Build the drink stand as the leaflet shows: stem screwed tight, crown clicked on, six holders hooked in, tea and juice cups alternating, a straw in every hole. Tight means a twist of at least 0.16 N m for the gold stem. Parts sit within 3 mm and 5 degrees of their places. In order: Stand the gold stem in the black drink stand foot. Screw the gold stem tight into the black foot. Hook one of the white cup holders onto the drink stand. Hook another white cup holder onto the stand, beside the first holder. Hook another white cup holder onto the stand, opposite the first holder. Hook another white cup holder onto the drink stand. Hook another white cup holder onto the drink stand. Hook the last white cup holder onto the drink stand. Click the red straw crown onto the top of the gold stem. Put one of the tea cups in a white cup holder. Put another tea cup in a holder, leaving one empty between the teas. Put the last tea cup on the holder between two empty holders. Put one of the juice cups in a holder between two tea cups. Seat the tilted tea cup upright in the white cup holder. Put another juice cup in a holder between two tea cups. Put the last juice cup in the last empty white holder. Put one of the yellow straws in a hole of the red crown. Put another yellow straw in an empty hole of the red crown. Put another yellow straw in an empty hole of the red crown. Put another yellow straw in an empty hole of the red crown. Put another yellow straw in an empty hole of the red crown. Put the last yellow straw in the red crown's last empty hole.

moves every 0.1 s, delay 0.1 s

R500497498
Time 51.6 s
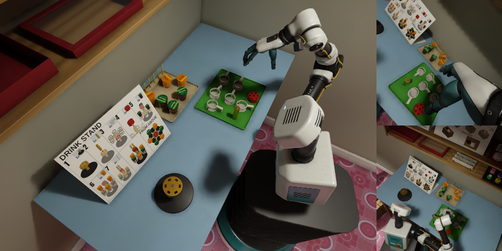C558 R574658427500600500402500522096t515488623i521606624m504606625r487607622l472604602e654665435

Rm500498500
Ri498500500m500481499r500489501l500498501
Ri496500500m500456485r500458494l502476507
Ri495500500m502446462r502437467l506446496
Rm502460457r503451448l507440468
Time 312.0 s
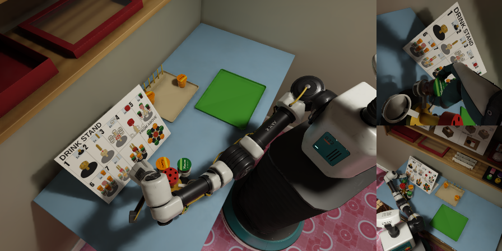C558 R461694315517596523417501556045t515513624i524573625m507574625r490543556l478542551e541674324

R499512501500500497500
R501514500500500498500
R502513499
R502511499
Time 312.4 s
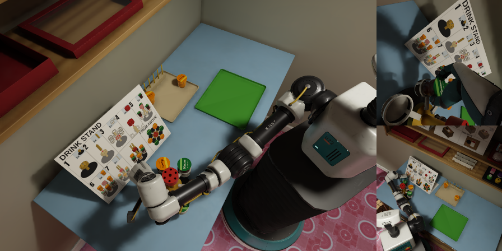C558 R460700316522595523417505556045t515513624i524573625m507574625r490543556l478542551e540674325

R501508499
R501505500
R501503500
hold
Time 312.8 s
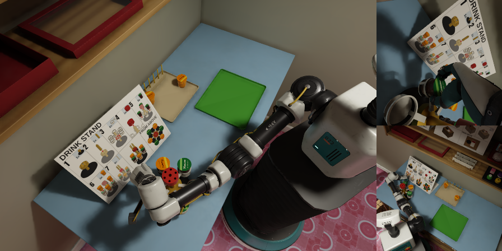C558 R460704316522595523417506556045t515513624i524573625m507574625r490543556l478542551e540675326

Ri500492499
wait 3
R502497500
R502496499
R502496499
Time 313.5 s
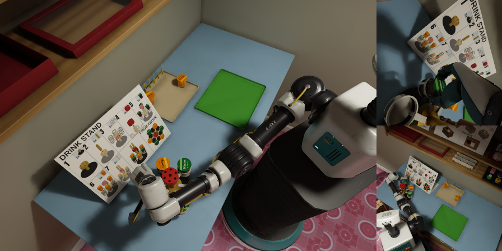C558 R460704316522595523417506556045t515513624i525573625m507574625r490543556l478542551e540675326

hold
R502498500
R502501500
hold
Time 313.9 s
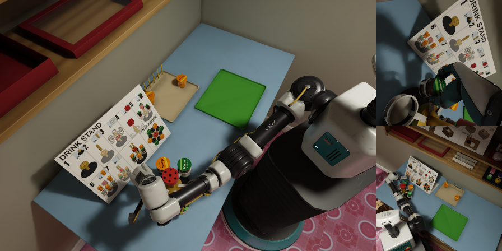C558 R460704316522595523417506556045t515513624i525573625m507574625r490543556l478542551e540675326

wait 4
R502500500t501508499i499496499m500496499
R502501500t501500500i500499500m500499500
R502500499t500498500i500502500m500502500
Rt500496500i500504500m500504500
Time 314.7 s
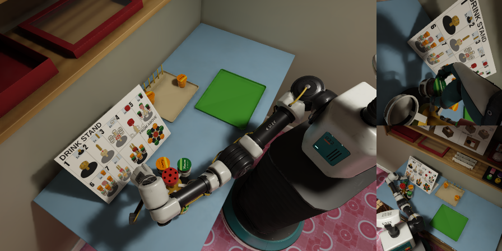C558 R460705316522595523417505556046t515512624i524573625m507574625r490543556l478542551e540676326

R502497499t500491500i500514500m500513500r500499502l500499501
R502494500t500490500i500516500m500515500r500500504l501497503
R501487501t500495500i499511500m500511500r500499504l500499504
R500479502501499501500m500504500r500497504l500499503
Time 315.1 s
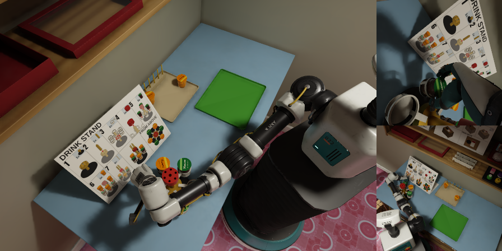C558 R460705316522595523417506556067t515504624i525586626m507586625r490542558l478541552e540676326

R495473511501497502500t500501500r500498504l501499505
R490471521501494502500r500498503
R483475533501491502500r500500502l501500504
R479479539501489502500r500500502l500500502
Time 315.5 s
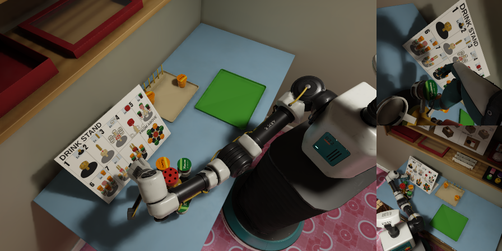C558 R458696320519595525415503553072t515503624i524590626m507590625r490540563l479539558e539674327

R478483542500488502500
R478483540500489502500r500500502
R482485534500490502500
R486487527500492501500
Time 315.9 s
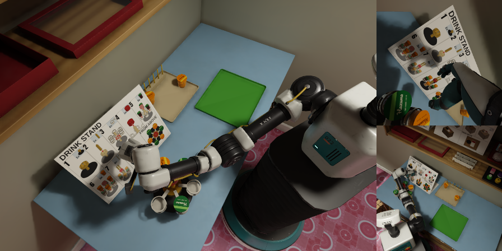C558 R449689336513595527408501539072t515503624i523590626m507590625r490540565l479539560e533676337

R493492516
hold
hold
hold
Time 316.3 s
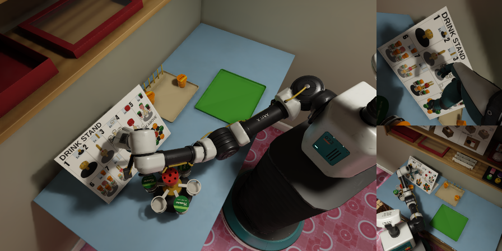C558 R444686343510595528405501532072t515503624i523590626m507590625r490540566l479539560e531676342

R501495499
R501488500500500501500e500489501
R502479500e502479502
R502471500e502470502
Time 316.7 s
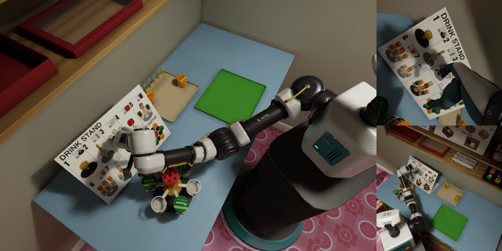C558 R444685343510595528405501532072t515503624i523590626m507590625r490540566l479539560e531674342

R503470500e501468501
R502473499e501469501
R501476499e502471501
R501479499e502472502
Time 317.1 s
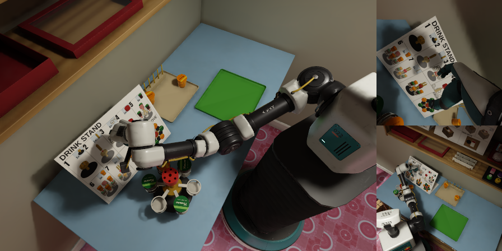C558 R445674344509596528405500532072t515503624i523590626m507590625r490540566l479539560e532663342

R501482500e503475502
Re502483502
hold
hold
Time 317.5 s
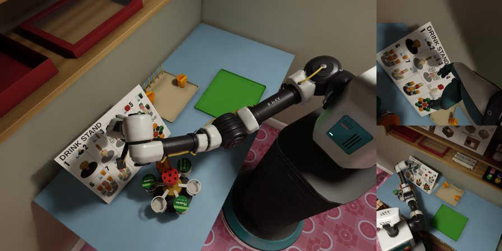C558 R444667343509596528405500532072t515503624i523590626m507590625r490540566l479539560e533653343

hold
hold
hold
R502494510500496500500
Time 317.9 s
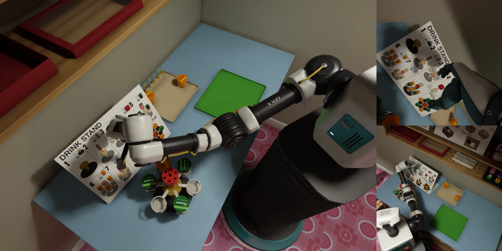C558 R444668343510595528405500532072t515503624i523590626m507590625r490540566l479539560e533653343

R501492521499492500500
R500490535499489500500
R499489542498486500500
R499487549498484501500
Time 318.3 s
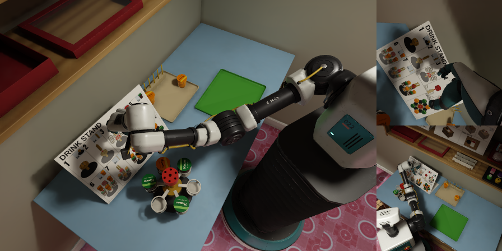C558 R444666351507596528403500523072t515503624i523590626m507590625r490540566l479539560e532657349

R499487552498483501500
R499488553499484500500
R499490554499486500500
R499492554499488500500
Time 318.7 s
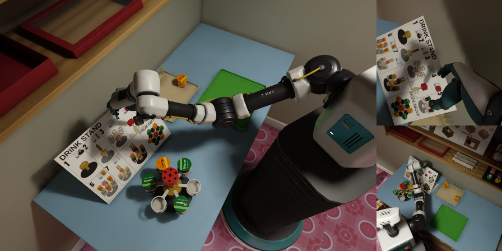C558 R442662371500596527400500501072t515503624i523590626m507590625r490540566l479539560e530661368

R499496554499491500500
R498500554499495500500
R498505553
R499511551
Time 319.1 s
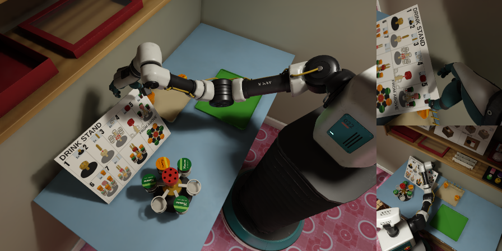C558 R441661393497597526401500488072t515503624i523590626m507590625r490540566l479539560e531659390

R500519549
R502527545501498501500
R504534540501495501500
R507539534501492500500
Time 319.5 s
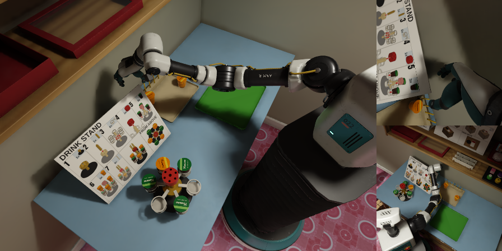C558 R440669413497597526401500487072t515503624i523590626m507590625r490540566l479539560e537657407

R508542530500490500500
R509545526500489500500
R510546523499488501500
R510545520499487500500
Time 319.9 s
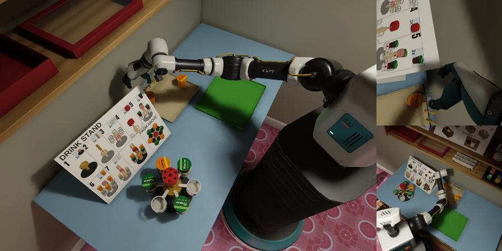C558 R442686426494596526403501474072t515503624i523590626m507590625r490540566l479539560e547657422

R509542519500488500500
R507534515500490500500
R507527511500492501500
R505517507500494501500
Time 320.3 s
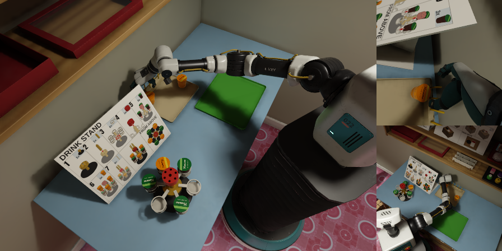C558 R445704433490597524409501459072t515503624i523590626m507590625r490540566l479539560e552657427

R504510504500497500500
R502503501
R502500499
hold
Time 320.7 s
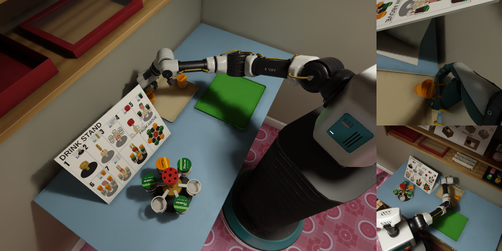C558 R446710436488597523411500454072t515503624i523590626m507590625r490540566l479539560e552658427

hold
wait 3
R504507499t500505500i500496500m499495500
R505516499
R505521499500499500500t500505500i500496500m500495500
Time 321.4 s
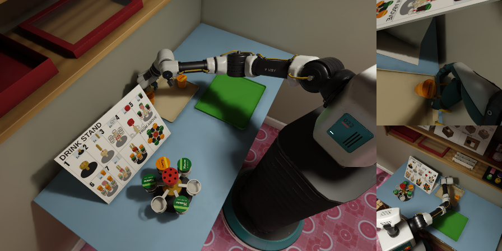C558 R447712435489597523411500454067t515506624i523588626m506588625r490540566l479539560e552659427

R503518499t500504500i500496500m500495500
R502514499t500504500i500496500m500495500
R502510499t500504500i500496500m500495500
R502505499t500504500i500496500m500495500
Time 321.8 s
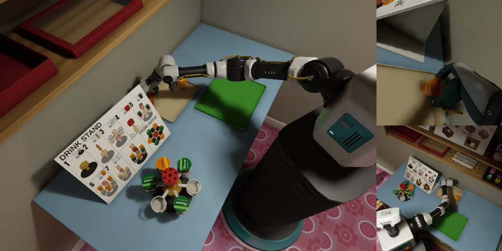C558 R447719435488597523411500454056t515511624i523583626m506581625r490540566l479539560e552662424

Rt500504500i500495500m500495500
Rt500504500i500495500m500495500
Rt500499500i500495500m500495500
Rt500499500i500495500m500501500
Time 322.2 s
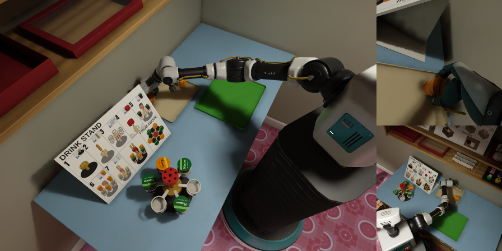C558 R447721435488597523411500454048t515514624i523577626m506577625r490540566l479539560e552663423

Ri500495500m500501500
Rt500503500i500499500m500498500
Rt501509499i500497499m500495499r500501498l500500499
Rt501515498i500495498m500493498r500500497l501500497
Rt501516498i499493499m500493498r500500497
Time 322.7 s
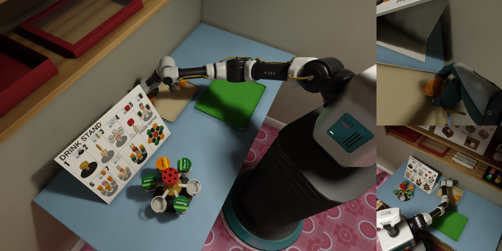C558 R447721435488597523411500454047t515513624i524575626m506575625r490540566l479539559e552663423

Rt501516498i499492499m500492498r500500497l501501497
Rt501515498r500500497
Rr500500497l500500498
Rr500500497l500500498
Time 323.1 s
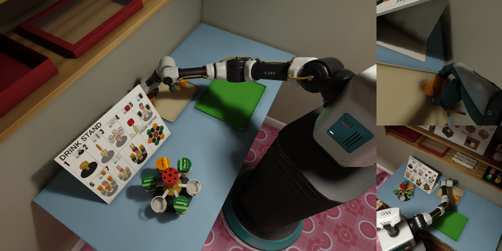C558 R447721435488597523411500454045t515514624i524575625m506574625r490540562l479540556e552663423

hold
Rr500501497l500501498
R501496499
R501486499
R502474499500501501500r499501499l500501498
